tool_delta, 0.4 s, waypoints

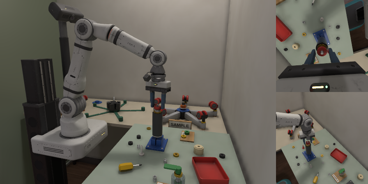R 91 261 864, -1 100 0, -82 -1 57, 45. Camera 465, 0 22 98, 100 1 0

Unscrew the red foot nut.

R500499501500500606500
